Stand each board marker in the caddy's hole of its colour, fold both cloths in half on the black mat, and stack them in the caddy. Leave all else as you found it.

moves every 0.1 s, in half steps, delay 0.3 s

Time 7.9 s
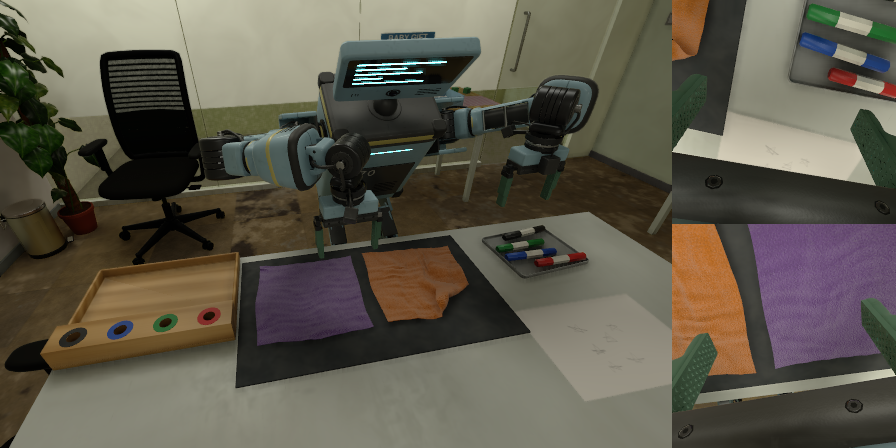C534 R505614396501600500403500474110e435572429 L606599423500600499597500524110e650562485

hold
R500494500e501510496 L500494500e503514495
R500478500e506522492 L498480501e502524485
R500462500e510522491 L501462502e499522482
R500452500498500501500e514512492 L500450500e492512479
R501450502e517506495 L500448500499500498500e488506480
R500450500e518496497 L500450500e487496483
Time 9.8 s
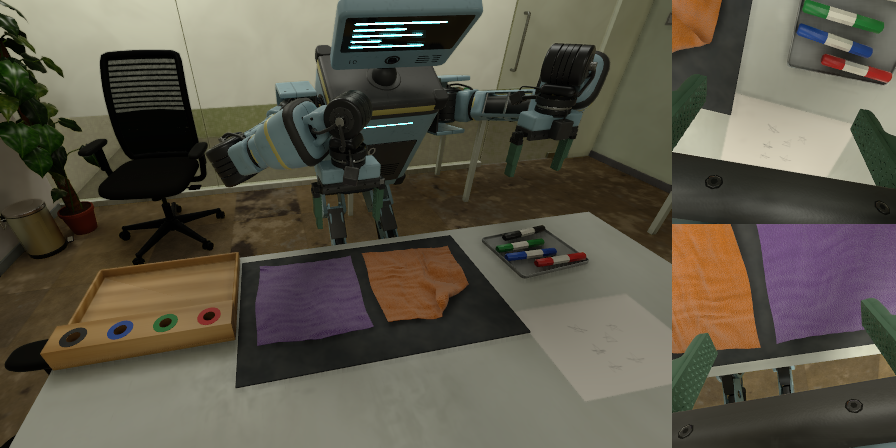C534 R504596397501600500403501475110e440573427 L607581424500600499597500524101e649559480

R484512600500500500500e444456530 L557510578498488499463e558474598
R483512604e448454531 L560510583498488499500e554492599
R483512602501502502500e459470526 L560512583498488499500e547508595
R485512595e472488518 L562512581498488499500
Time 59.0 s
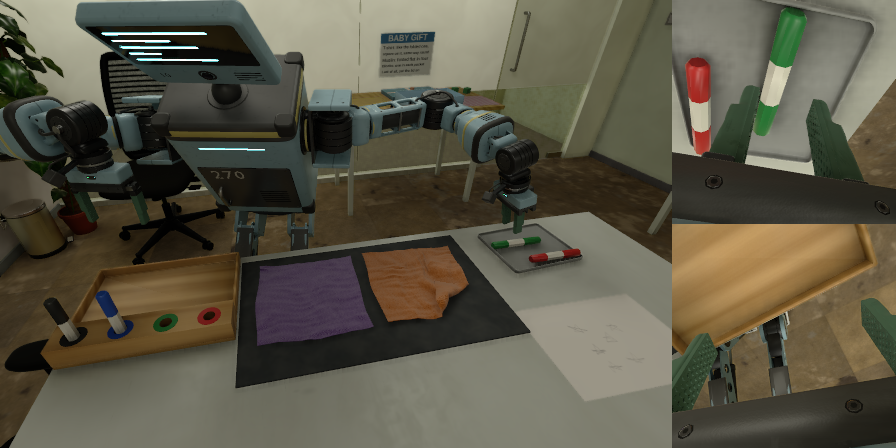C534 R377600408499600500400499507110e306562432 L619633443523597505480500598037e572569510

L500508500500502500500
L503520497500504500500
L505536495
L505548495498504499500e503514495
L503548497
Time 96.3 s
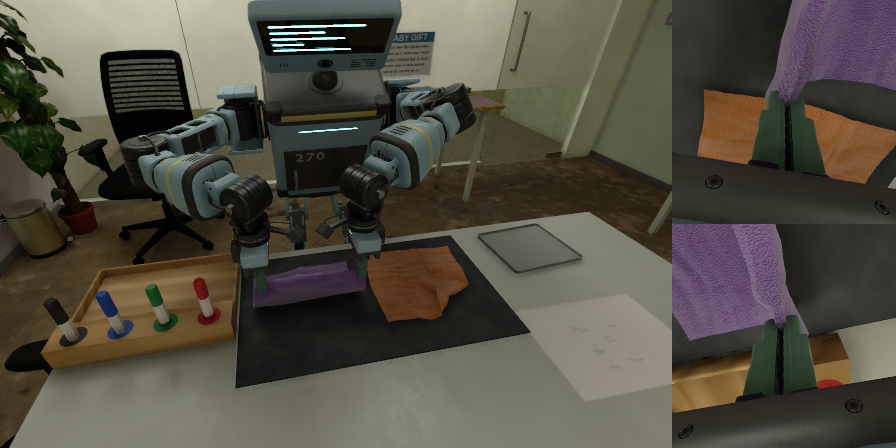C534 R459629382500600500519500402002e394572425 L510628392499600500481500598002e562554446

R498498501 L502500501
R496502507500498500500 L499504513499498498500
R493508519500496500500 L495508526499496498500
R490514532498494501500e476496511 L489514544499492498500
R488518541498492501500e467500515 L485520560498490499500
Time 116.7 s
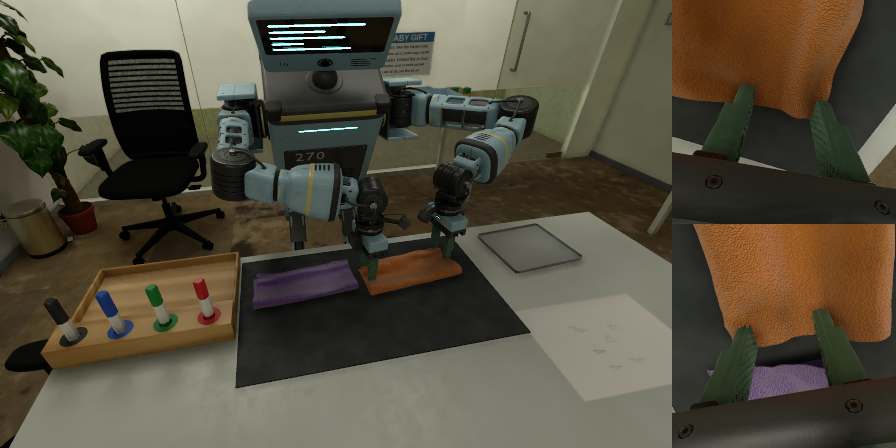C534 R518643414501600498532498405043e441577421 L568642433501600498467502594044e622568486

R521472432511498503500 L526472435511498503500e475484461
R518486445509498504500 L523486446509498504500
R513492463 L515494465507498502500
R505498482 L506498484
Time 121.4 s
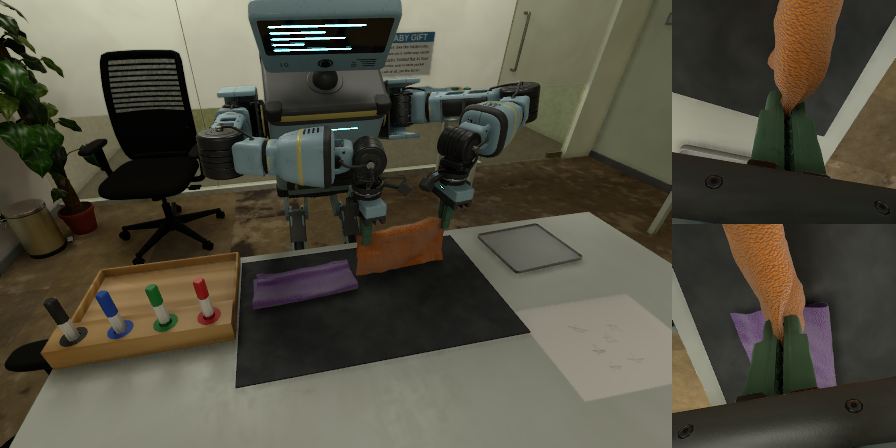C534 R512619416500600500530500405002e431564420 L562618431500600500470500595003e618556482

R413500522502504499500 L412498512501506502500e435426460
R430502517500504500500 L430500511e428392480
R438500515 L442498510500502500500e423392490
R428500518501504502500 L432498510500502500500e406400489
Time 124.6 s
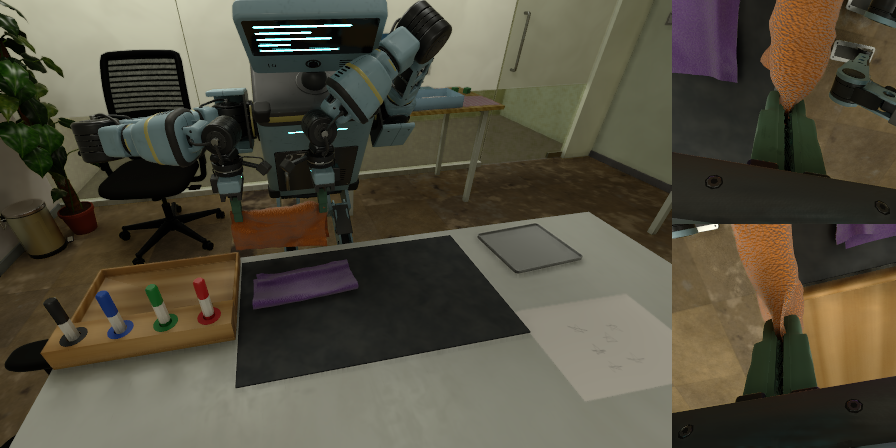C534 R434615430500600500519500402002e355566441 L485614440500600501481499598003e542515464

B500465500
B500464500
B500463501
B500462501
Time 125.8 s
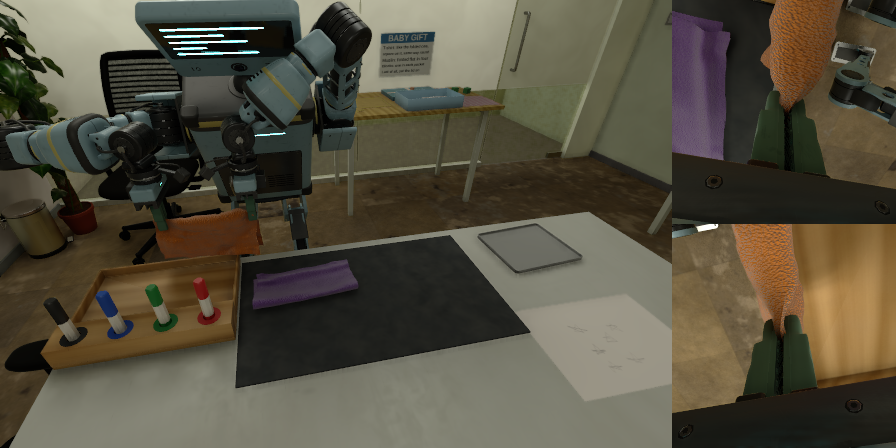C534 R388615421500600501519501402002e310566432 L439614431500600501481499598003e496515455

B500471500
B500474500
B500477500
B500480501
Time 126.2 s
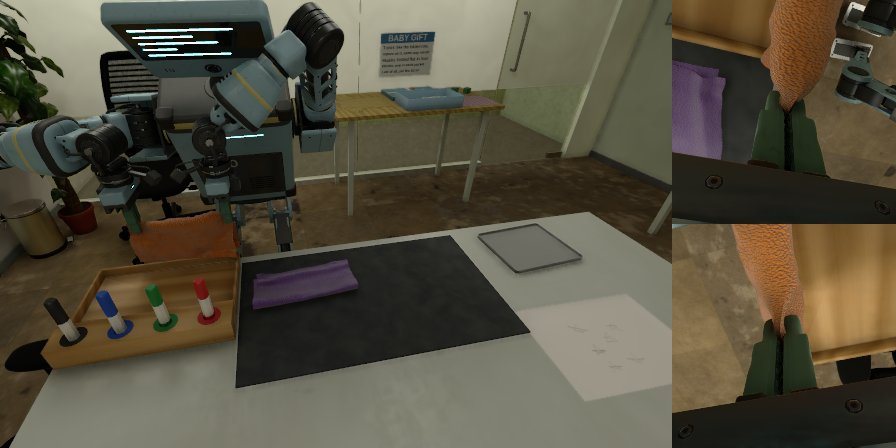C534 R374615418500600501519500402002e296566430 L425614428500600501481499598003e483515452

B500484500
B500487500
B500491500
B500495500
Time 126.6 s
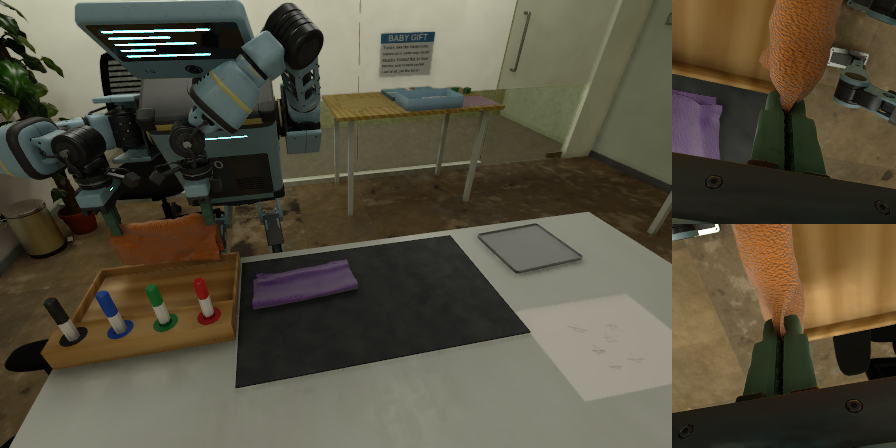C534 R365615416500600501520500402002e287566428 L416614426500600501480499598003e474515451

hold
hold
hold
hold
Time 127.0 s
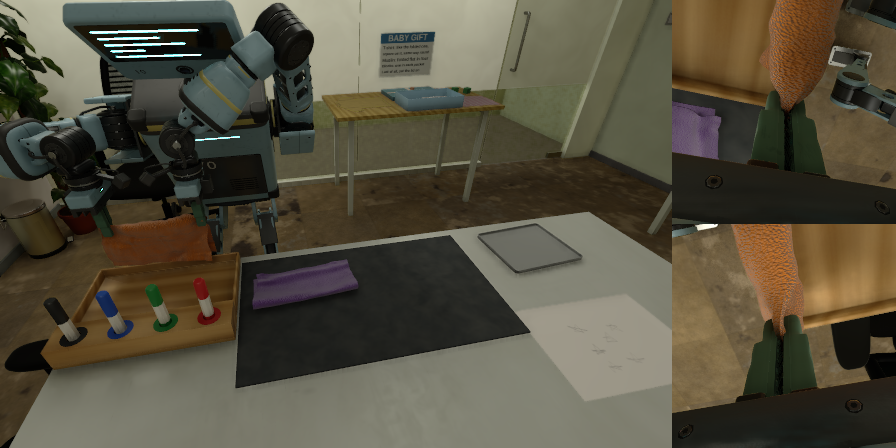C534 R361615416500600501519500402002e285566428 L412614426500600501480499598003e471515450

R505506486 L503504489
R511512472 L508512477
R513526463 L509528466498500501500
R510540462498500501500 L508540462
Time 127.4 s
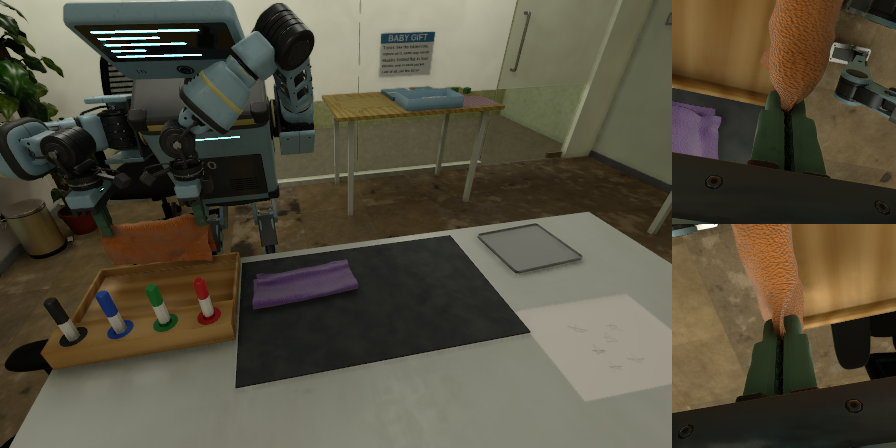C534 R362615416500600500519500402002e285566427 L413614426500600501481499598003e472516450

R507544459 L508544461
R507542457 L509542458
R509540456 L509540456
R510538454 L508538454e489534476
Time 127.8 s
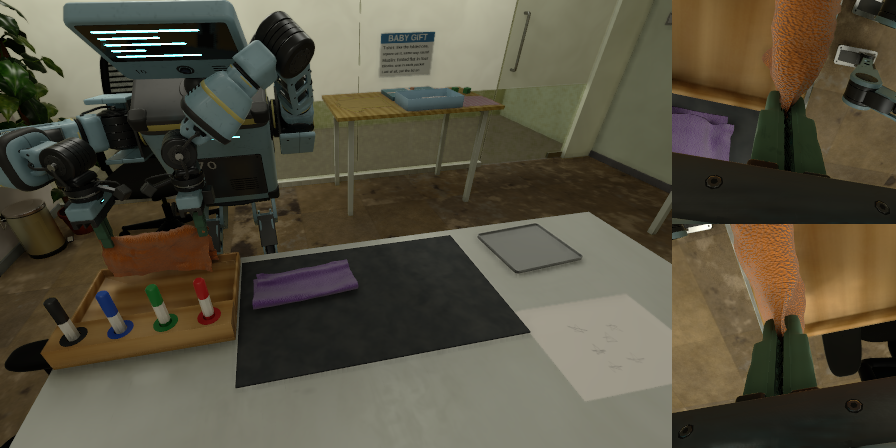C534 R364621408500600500520500402002e289569424 L415621419500600500481500598003e471522445

R510536452496502499500 L510538454498500499500
R508536454493502498500e512510490 L510538454493500498500
R509538456487500497500e509512493 L508538454487500497500
R509536456483500498500e509510493 L507536457482500497500
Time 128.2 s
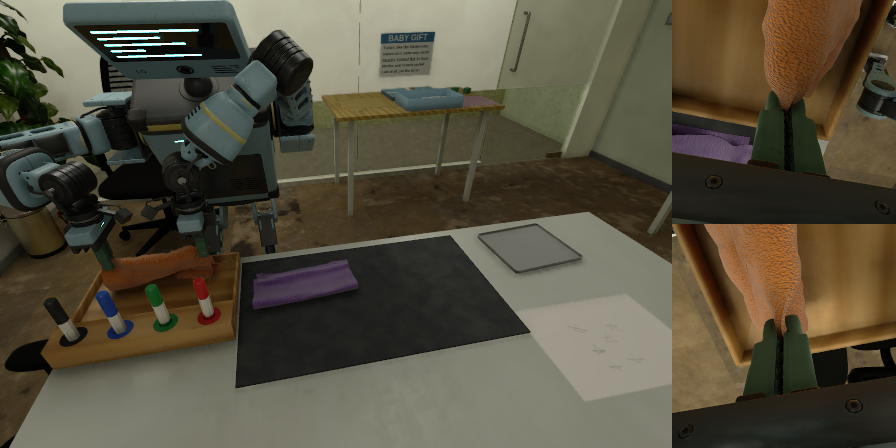C534 R366630398500600500519500402002e292573421 L416629409500600500480500598003e470529439

R506536463485500498500 L506534463485500498500
R506532469491500498500 L507532471491500498500
R504530476496500499500 L506532476
R503528481 L503530481
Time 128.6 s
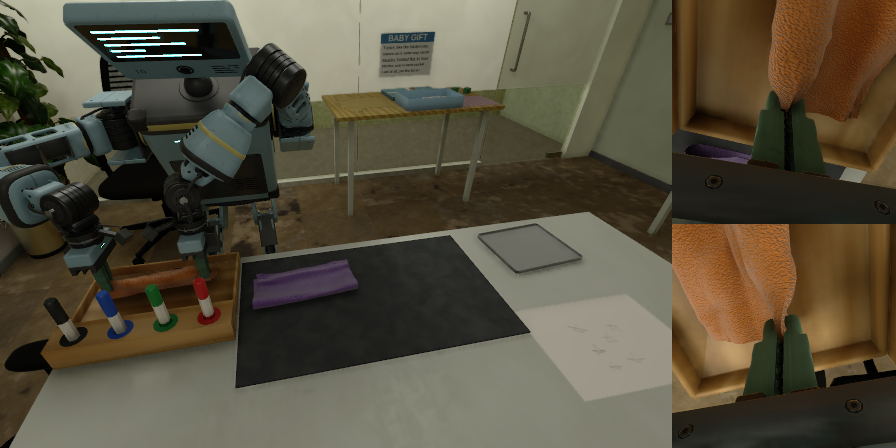C534 R368638389501600491519491402002e294576419 L418637399502600491481509598003e466533437

R502522485 L503522487498500501500
R504516491500500500514 L503516489498500501513
R503506489 L503508489
R503502487500500500520 L503502487500500500513
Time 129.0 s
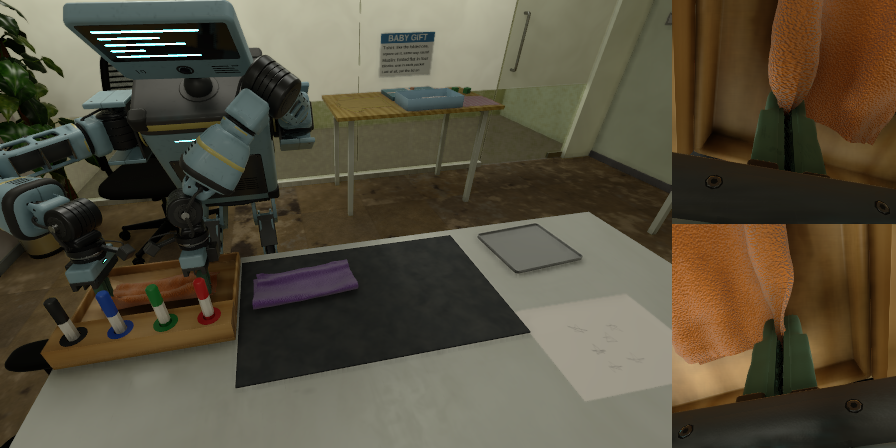C534 R369645384502599488519488403002e296579418 L419644394502599488481512597003e465538435

R502496485 L502494485
R503490487 L504490484
R503482489 L503482489
R502476491 L500478494
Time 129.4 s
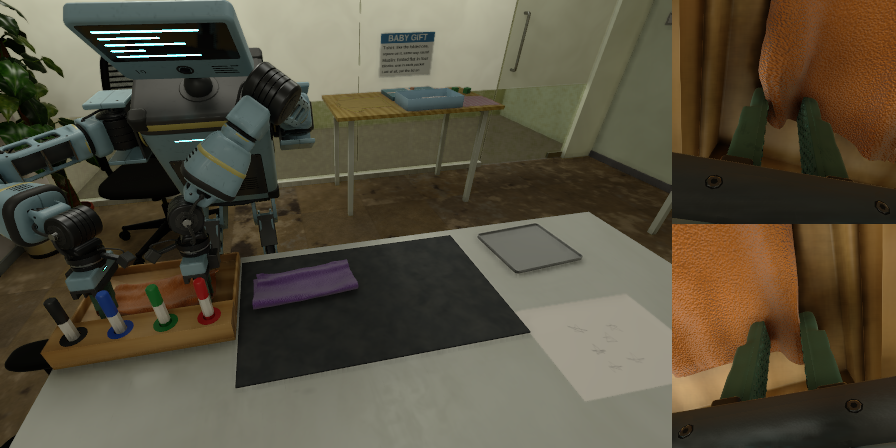C534 R369646381502599488519488403026e298579417 L420645392502599488481512597026e465540434

R501484496 L499484496
L499494498
hold
hold
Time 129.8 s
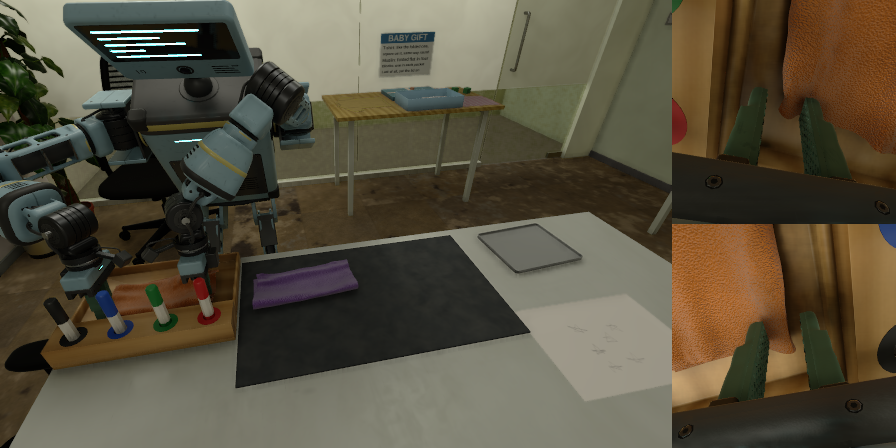C534 R370642379502599488519488403026e298578417 L420642390502599488481512597026e467539434

R501490502 L501488502
R500476506 L499476504
R498454515 L498456515
R501440525500500500518 L501442527500500500518
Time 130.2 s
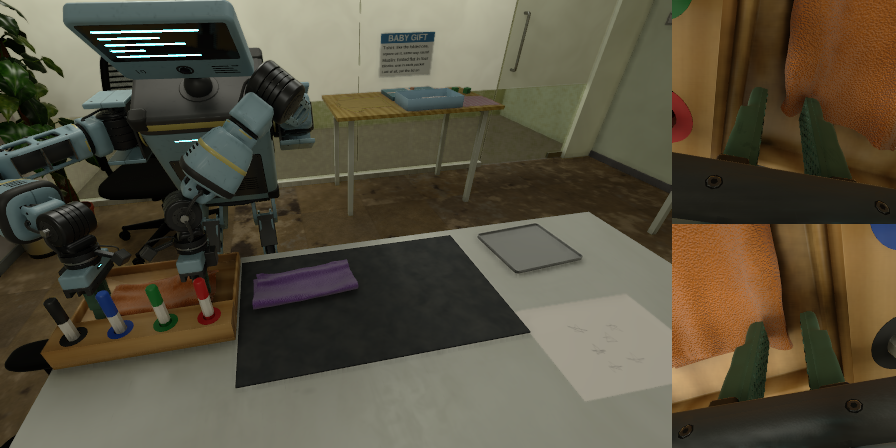C534 R370641379502599488519488403026e298577417 L420640390502599488481512597026e467539434

R515440533e498468501 L516442535
R537452537 L538456539e562470522
R569472531 L570474537e602498516
R593488520 L595490530e627520517
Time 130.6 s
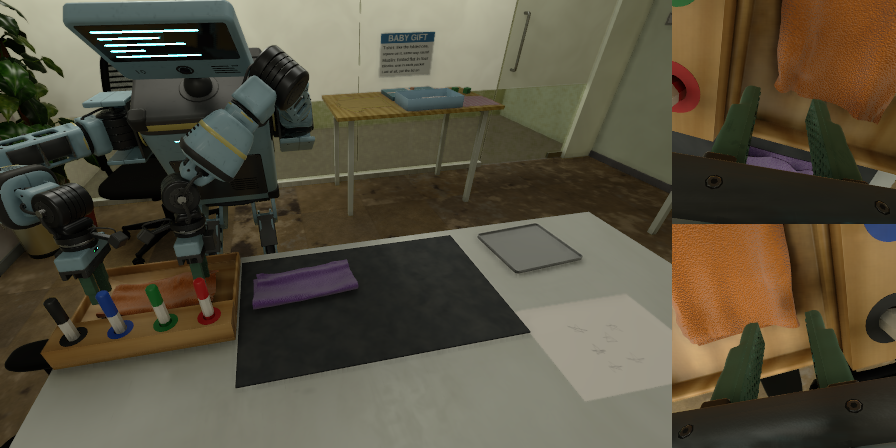C534 R371630384502599488519488403044e297572418 L421630395502599487481513597044e471530439

R604496517 L606498525e633534524
R606498516 L608502524e633546532
R606498516 L608500524e630554541
R606500514 L610500524e622560551
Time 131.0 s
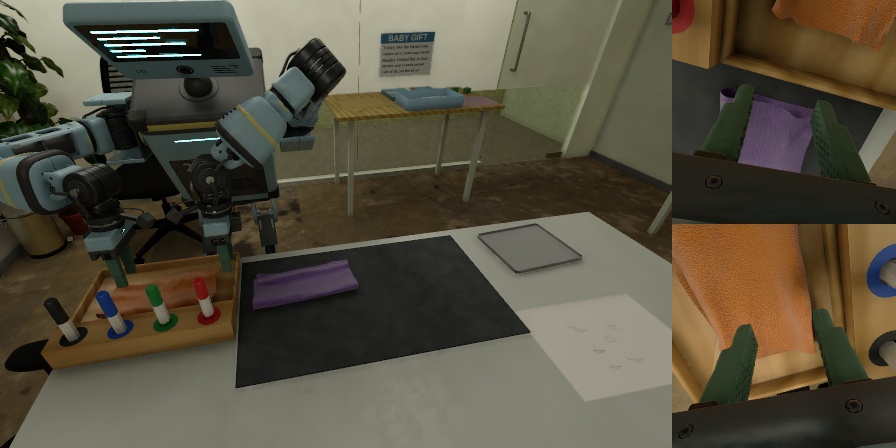C534 R388626389502599488519488403044e311570410 L440626401502599487481513597044e495533443

R606500514 L610500524e611556563
R606500516 L610502524502500499500e596548571
R606500514 L610500522e583544575
R605502511502500499500 L609502518504498499500e572548574
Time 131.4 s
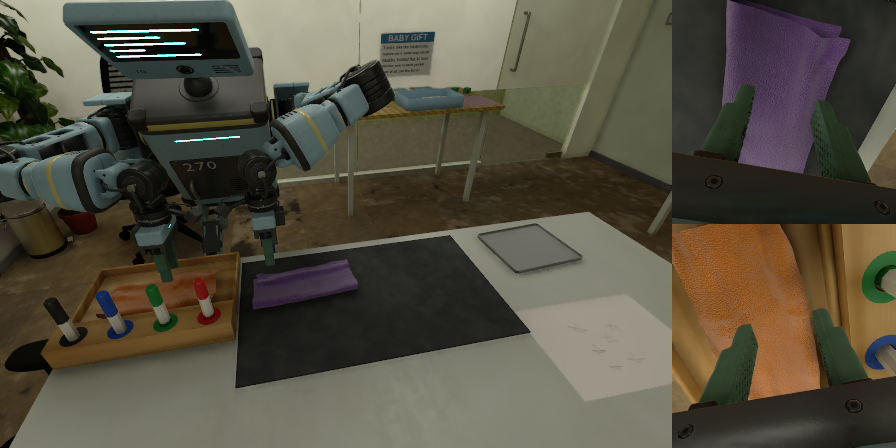C534 R411626393501599489519489403044e333570404 L463626406502599487480513597044e522544454

R603508499506496500500 L605508504509496502500e552538560
R600512485513494503500 L601512491515494502500e529522538
R587516476518494503500 L588514480518494503500
R571516472518494503500 L572516476518494503500
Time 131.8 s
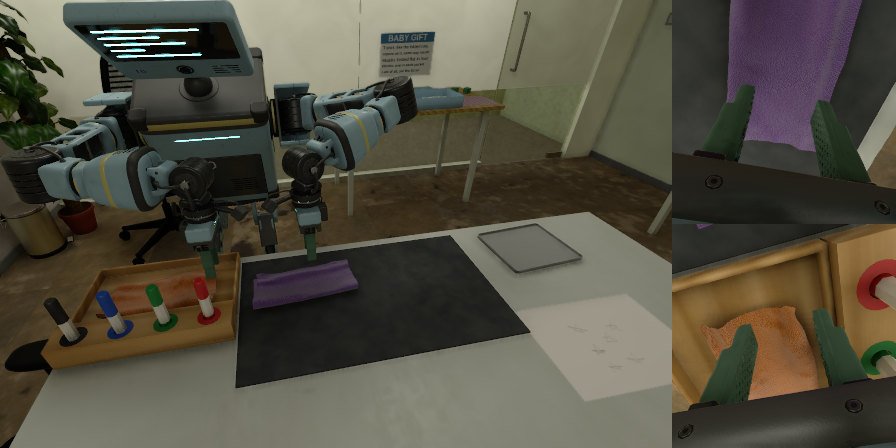C534 R434626395501600491520491402044e356570404 L487626409501600491479510597044e537554469

R559516473515494502500 L560514475516494504500
R548512478513494501500 L546510479513494503500
R531508485509496502500 L532506487509496502500
R514504492 L515502494
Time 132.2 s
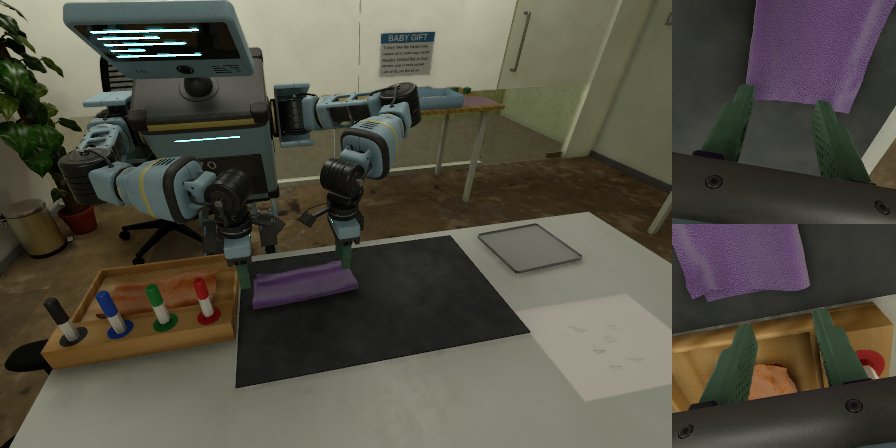C534 R450630390498600504524504403044e377574411 L503630405498600503475496597044e538557470

hold
hold
hold
hold
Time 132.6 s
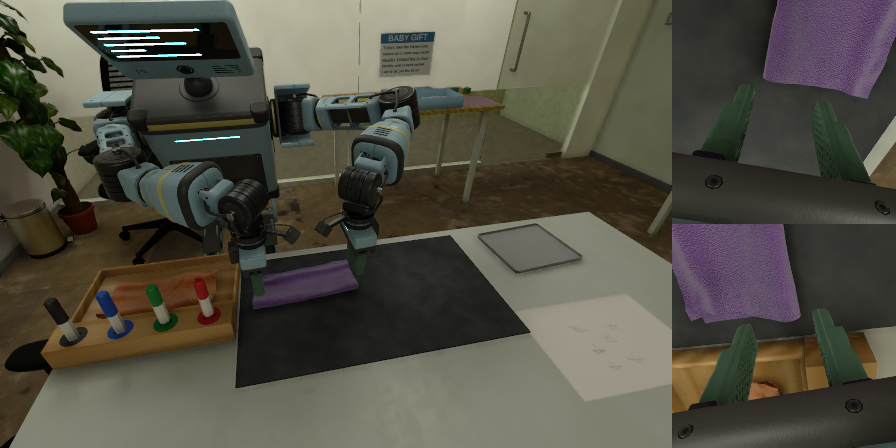C534 R455631388497600508526508404044e385575415 L507630403497600507473492596044e538558469

R501510502 L498512501
R499524504 L496526501
R500542506499500498500 L494542502502502499500
R502552506 L494552500e494514487
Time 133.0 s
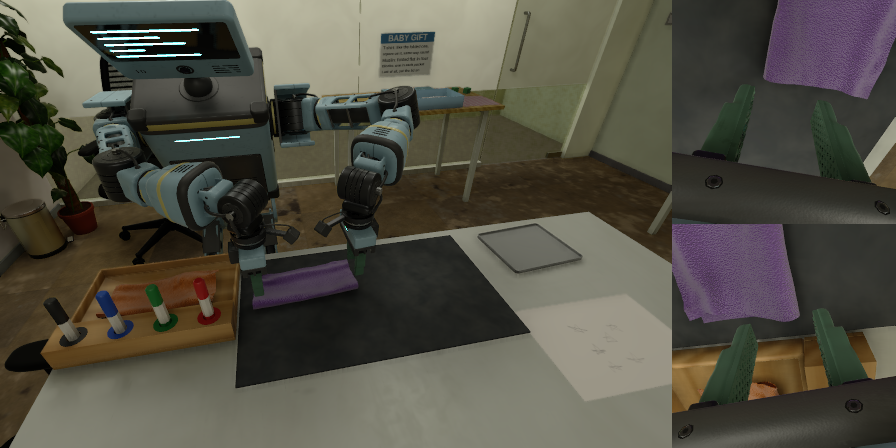C534 R455632388497600508526508404044e385575415 L507631403498600507473493596044e538559468

R501552504 L494552500e494514487
R501546504 L496546501e494514487
R501536504 L498538501
R501528502 L498528501
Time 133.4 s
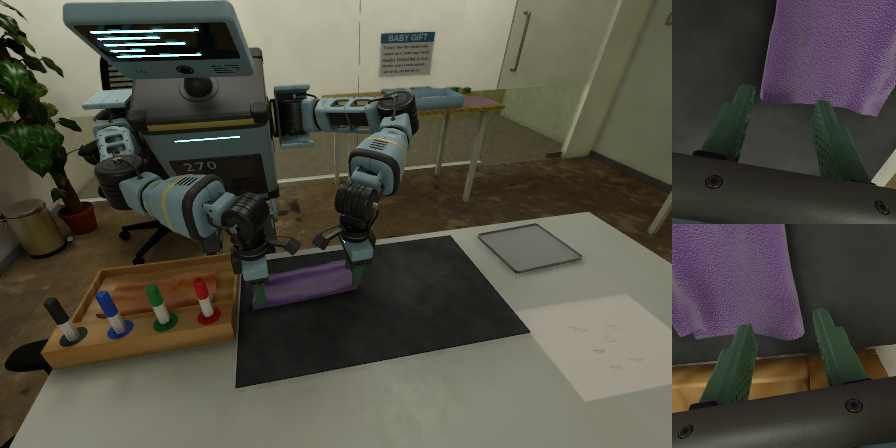C534 R455642390498600507526508404044e384581415 L506641403498600508474492596044e537562466

R500520500 L500518500
R501512502500500500486 L501512502502500499486
R498504507502500501500 L498506507
R497502511504500501479 L495506514506500500474
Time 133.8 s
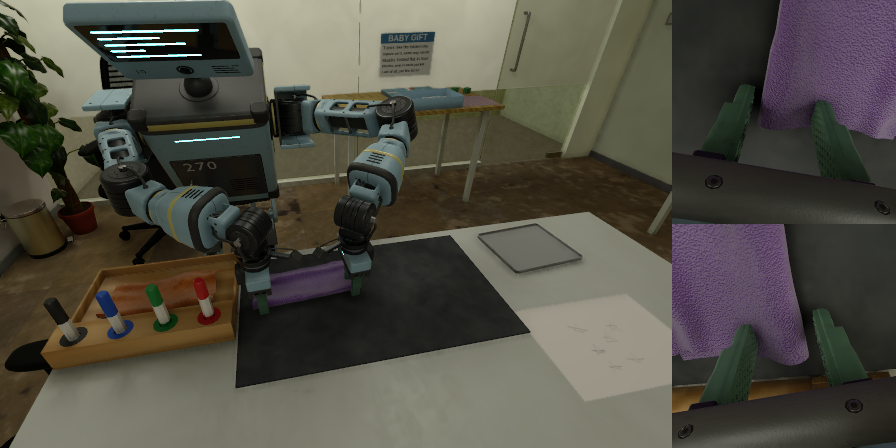C534 R455648390498600507526508404044e385585415 L506647403498600508474492596044e536564464

R496502516507500502500 L495506520509500502500
R496502516507500502492 L495506520509500502492
R496502516507500502492 L495506520509500502492
R495504514506500500495e497500497 L497508518509500502500
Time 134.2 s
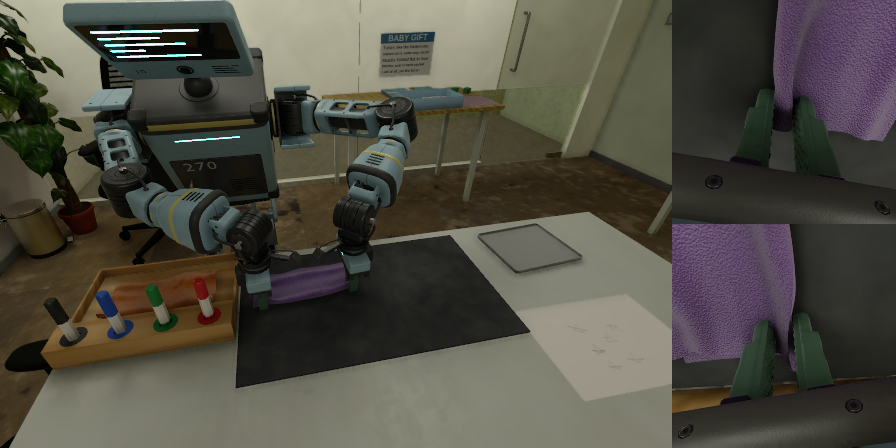C534 R454649392497599510526510404016e384585415 L505648404498599510474490596016e536565464

R497504511504500501500e497496497 L500508515507500502495
R498504509 L499508513
hold
hold
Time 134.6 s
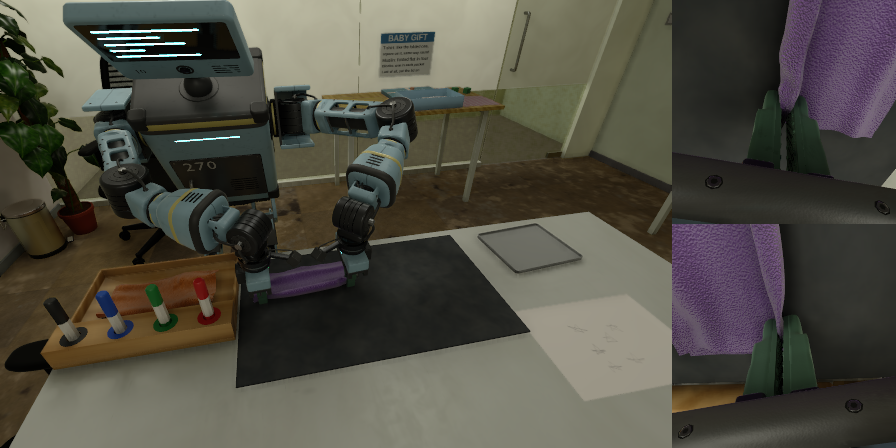C534 R454649395497599514526514404002e384585415 L504648407497599514474486596003e536565465

hold
R499504502
R499502502 L500506506
R498498501 L500500506
R499488502 L500492508
R497472505 L500474508500500500500
R497456511496500499500 L497456511496500499500
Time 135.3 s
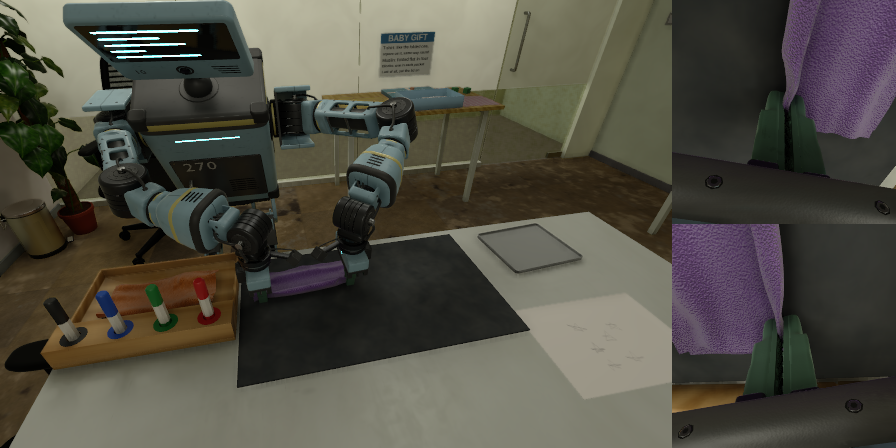C534 R454648395496599514526515405002e384585415 L504648408496599515474485595003e537565465

R495440520491500498500 L495440518491500496500e516470535
R491430527487500497500 L493430527486500495500e519466545
R488426532486500495500 L488424532486500495500e521468552
R482426534486500495500 L482424534487500497500e518476549
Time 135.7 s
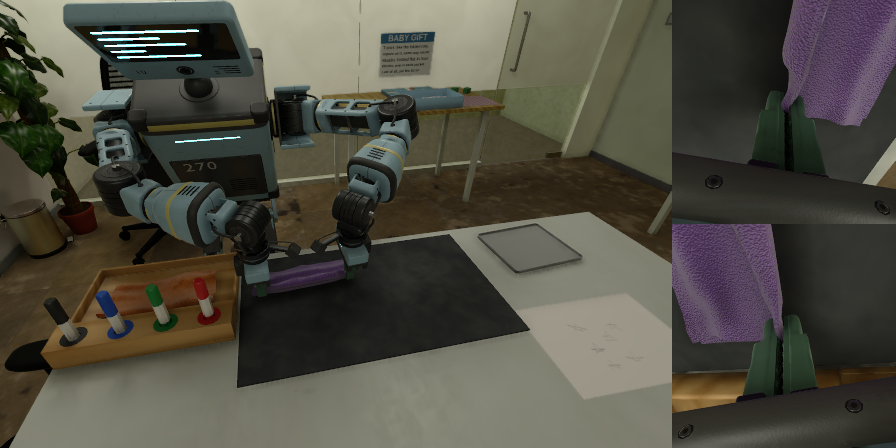C534 R453642397497599512526513404002e380580412 L504641410497599513474487596003e539561470

R466426528489500497500 L468426526489500497500e510486530
R448430521494500500500 L449432518493500498500e499488504
R427444512 L428446509
R413460509500500500500 L412458505500502500500
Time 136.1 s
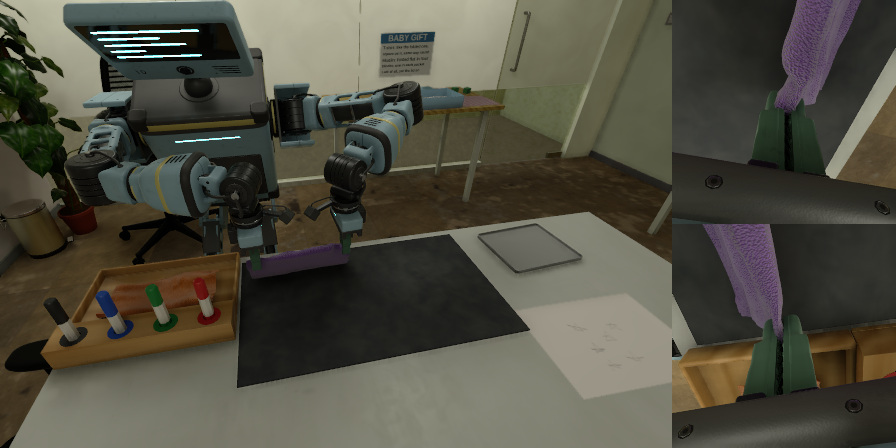C534 R450625404500600502526502403002e371571408 L501625417500600502474498597003e543556479

R401478509500502500500e406488484 L402476504
R395490510e400490490 L397490503500502500500
R393498511 L395498504
R394500508502502501500 L393498504498502501500
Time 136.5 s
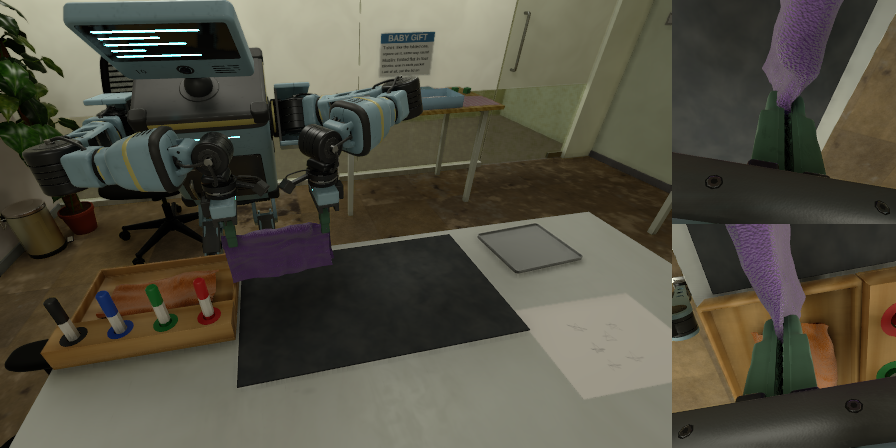C534 R434615407501600499526499403002e353566404 L484614419501600501475500597003e538551472

R394502508 L394500506e435474437
R393500511500502500500 L394500506501502502500e411430448
R393500511500502500500 L394500506501504502500e382386464
R393498511500502500500 L393496504e363380478
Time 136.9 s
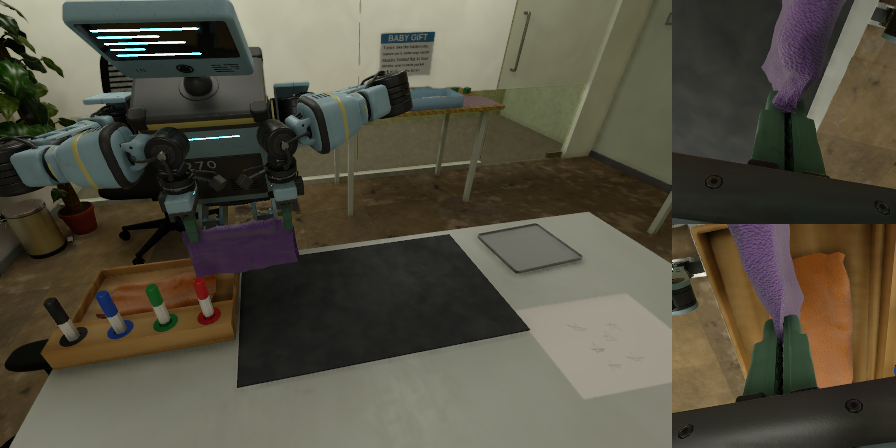C534 R411614408501600500524500403002e330567405 L462613420501600500476500597003e525545457

R393500511 L395498504e363408484
R395502510501502502500 L398500505e370436488
R399500509 L400500505498502501500e381458491
R407500509500502500500 L406498505e396476493
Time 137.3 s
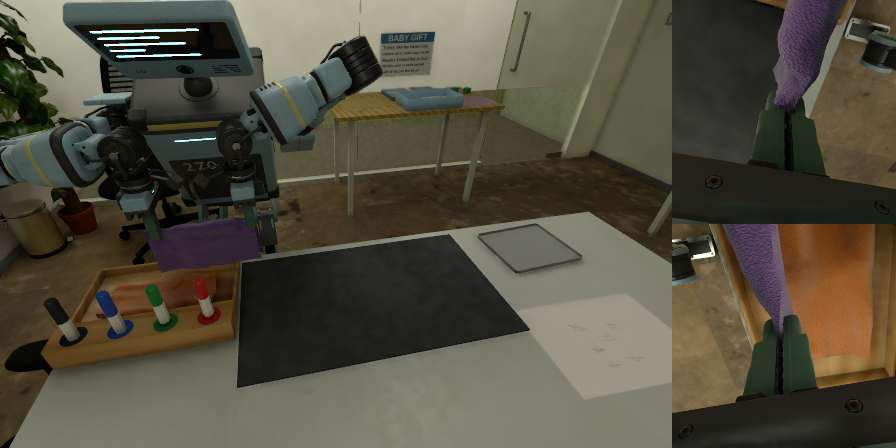C534 R388614411501600500523499403002e307568412 L439613422501600501478499597003e498523451

R429500507 L428498503e424488496
R454500504 L455500502e452494499
R480500501 L480500501501502502500e479498500
hold
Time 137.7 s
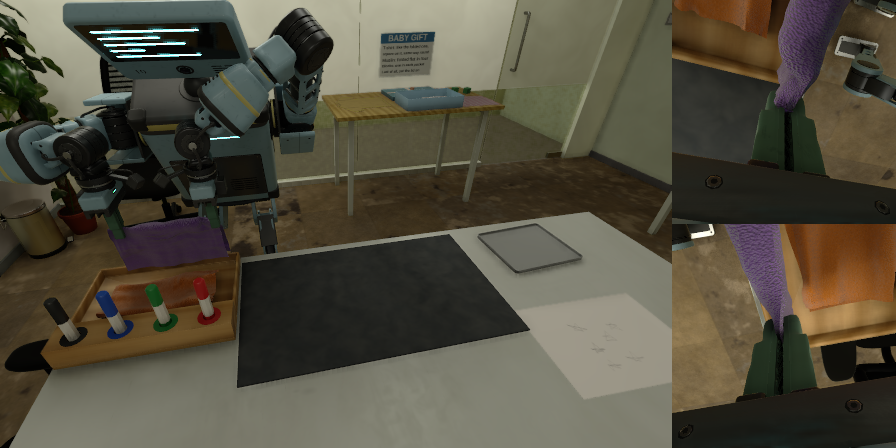C534 R367614413501600500521499402002e289569424 L418613423501600500479500598003e476517449

hold
R500500500
hold
hold
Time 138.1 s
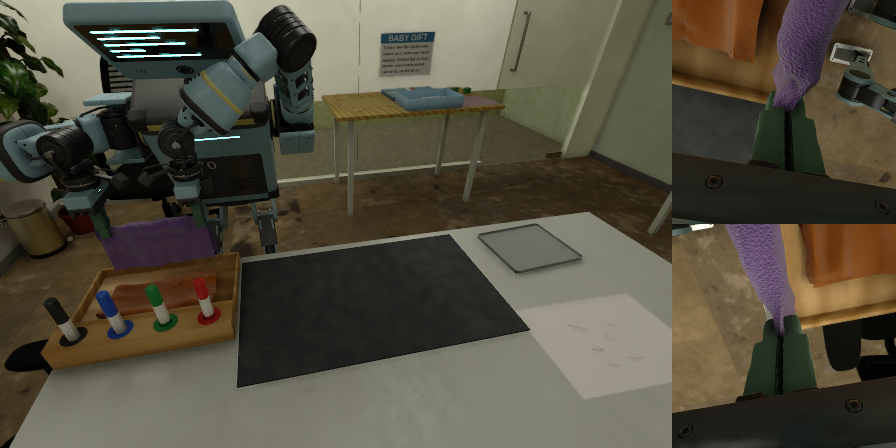C534 R363614413501600500522500402002e286569426 L414613423500600501479500598003e473516449

hold
hold
hold
R502510491 L500510494
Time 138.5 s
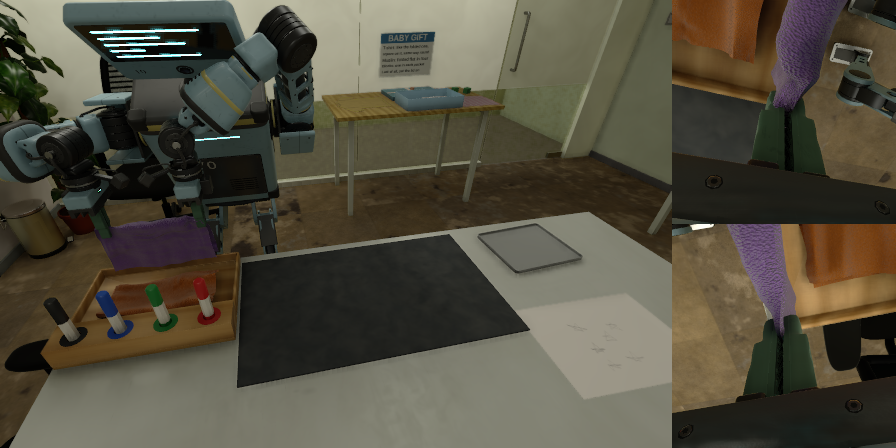C534 R362614413501600500522500402002e286569426 L414613423500600501479499598003e473516449

R503520482500502500500 L502522485
R505534474 L504534476499502498500
R507540467498502501500 L506540467
R508542461498502501500 L506542461498502501500
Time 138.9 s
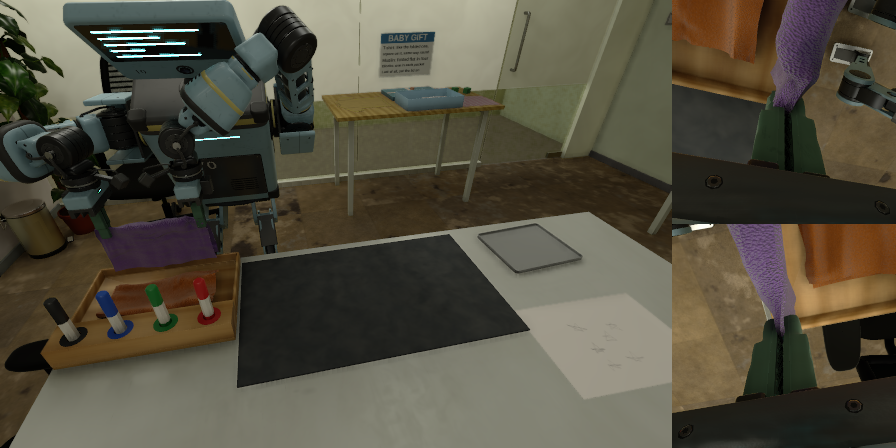C534 R363615412501600500521500402002e287570426 L414615422500600501479499598003e473518448

R507540459 L507540459
R509538456e515510488 L509540456
R509536456 L509538456
R508534454496500499500 L511536456496500499500e489526482
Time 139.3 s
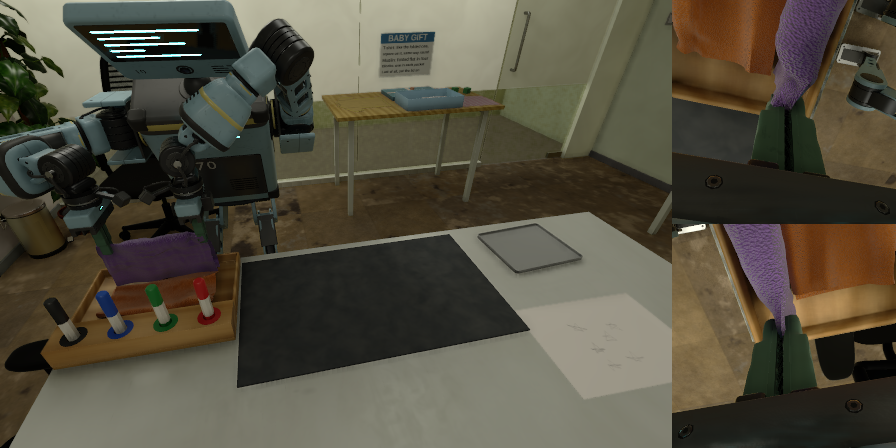C534 R364624404500600500520500402002e289574423 L415623415500600500480500598003e471525442

R508536454491500498500 L510534454491500498500
R509536456487500497500 L509536456487500497500
R508536461482500497500 L508536461484500496500
R507534465484500496500 L505534465487500497500
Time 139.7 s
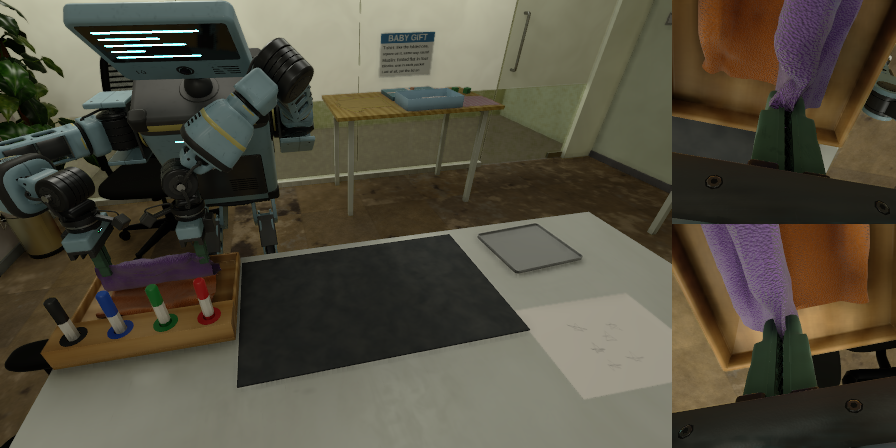C534 R366631395500600498520498402002e293577421 L417631405501600498480502598003e470531438

R505532474 L505532472491500498500
R504528478 L504530478
R505526482498500501500 L505526480
R504522484 L503522487
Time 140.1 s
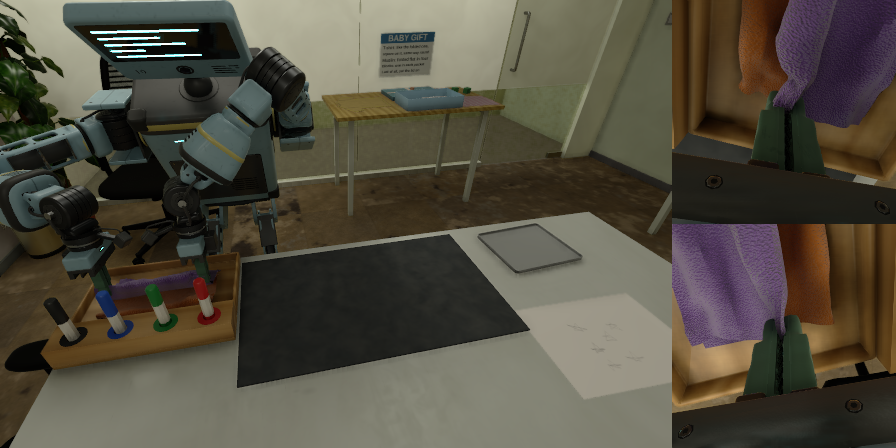C534 R368639387503599489520488403002e294580420 L418639397503599490481510598003e466535436

R501516489500500500514 L501516489498500501513
R501508489 L501508489
R503500489500500500515 L503500487500500500521
R505494486 L505494486
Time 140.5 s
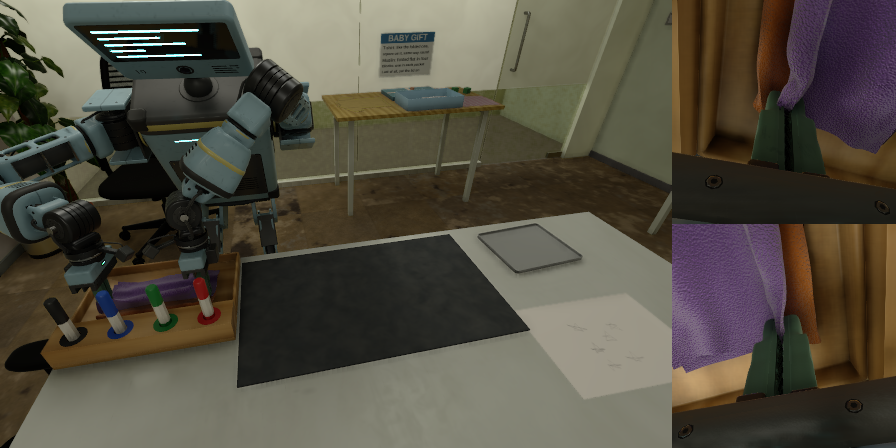C534 R369644383502599488520488403004e296583419 L419644394503599489480512597003e465540434

R502490485 L505490486
R501482487 L503484487e499494502
R502478491 L502478491
R501484496 L499484496
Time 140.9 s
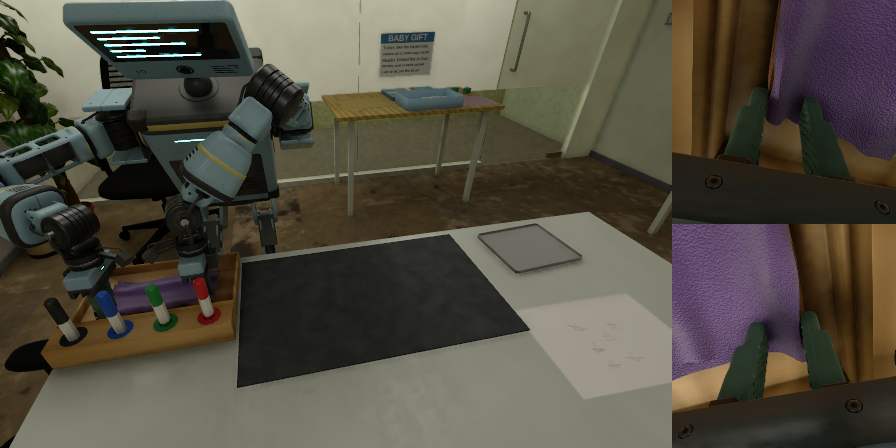C534 R369644380502599488520488403026e297582418 L420644391503599489480512597026e467541433

L500494500
hold
R500500500
R500498500 L500498500
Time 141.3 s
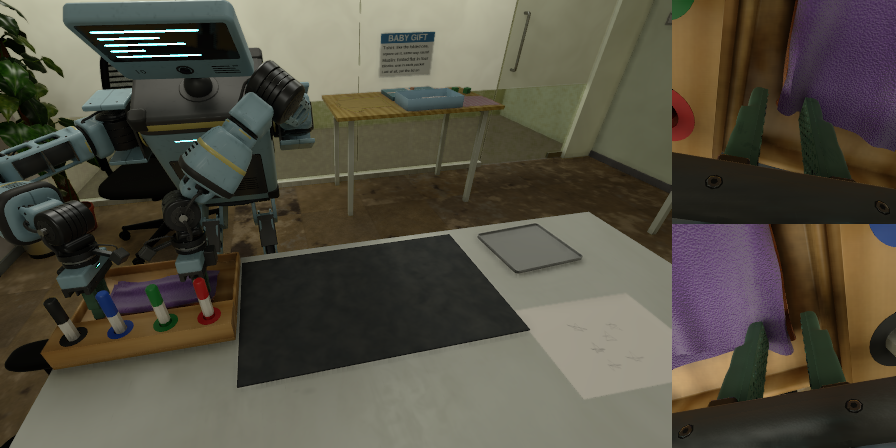C534 R369641379502599488520488403026e297581418 L420640389503599489480512597026e467539434

R501490502 L500490500
R499480504 L499480502
R497464511e491480505 L497464511
R495448520500500500540e489470505 L496450522500500500540
